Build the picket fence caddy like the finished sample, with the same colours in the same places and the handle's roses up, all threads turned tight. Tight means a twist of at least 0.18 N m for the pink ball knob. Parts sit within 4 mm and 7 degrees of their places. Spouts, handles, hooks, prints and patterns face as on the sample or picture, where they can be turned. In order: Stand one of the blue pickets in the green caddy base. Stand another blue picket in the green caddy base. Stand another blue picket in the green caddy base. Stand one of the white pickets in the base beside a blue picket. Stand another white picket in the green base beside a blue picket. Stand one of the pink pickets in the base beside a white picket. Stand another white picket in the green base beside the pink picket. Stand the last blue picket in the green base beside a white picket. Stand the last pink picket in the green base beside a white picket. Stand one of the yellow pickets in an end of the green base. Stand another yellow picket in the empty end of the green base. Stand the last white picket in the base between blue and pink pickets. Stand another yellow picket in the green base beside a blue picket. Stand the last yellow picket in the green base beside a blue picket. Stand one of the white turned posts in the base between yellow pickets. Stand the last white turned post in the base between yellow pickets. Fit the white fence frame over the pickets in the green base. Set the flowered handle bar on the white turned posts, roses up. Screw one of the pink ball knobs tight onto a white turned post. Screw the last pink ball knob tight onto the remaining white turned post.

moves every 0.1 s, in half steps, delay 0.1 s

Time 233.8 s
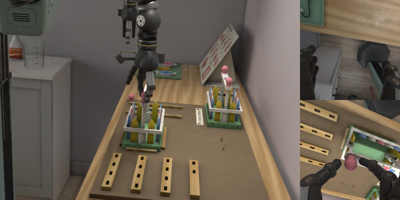C519 R502611582501600501456500590035t500473645i523603629m500526646r477602629e446513540 L481604775500600501501501400126t500576645i523426647m500426647r477426647e419518809

R496500500498390499500e503508499
R496498498498390499500
R497500496500392500500
R498500499500390500500
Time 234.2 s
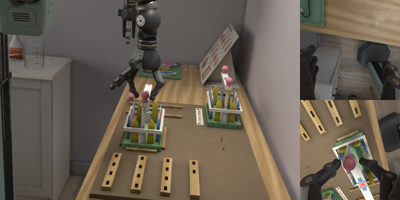C519 R502611582500600501404500529035t500473645i523603629m500526646r477602629e446513540 L481604775500600501501501400126t500576645i523426647m500426647r477426647e419517809

R498498499498392499500
R498498499498390499500
R498498499498390499500
R498498499500392500500
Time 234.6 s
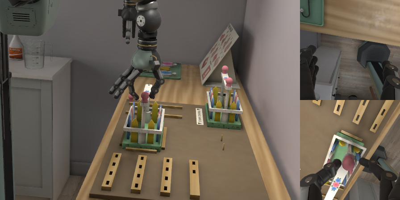C519 R502611582500600501413501450035t500473645i523603629m500526646r477602629e446512540 L481604775500600501501501400126t500576645i523426647m500426647r477426647e419517809

R498498499500392500500e503510499
R498500499498392499500
R498500499498390499500
R498498499500388500500
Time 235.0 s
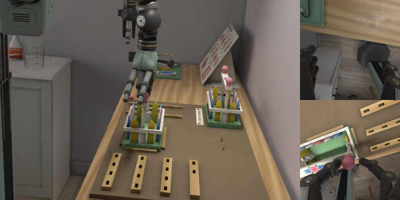C519 R502611582501600500476501403035t500473645i523603629m500526646r477602629e446513540 L481604775500600501501501400126t500576645i523426647m500426647r477426647e419518809

R498498499500392500500
R500498500500406500500
R500498500500426500500e505488507
R498498499500458500500
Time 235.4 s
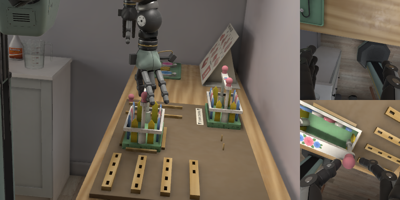C519 R502611582500600501548501412035t500473645i523603629m500526646r477602629e447512541 L481604775500600501501501400126t500576645i523426647m500426647r477426647e419518809

hold
R496500500500498500500
hold
R498498499t500501500m500499500
R498498499501502498500t500504500m500496500
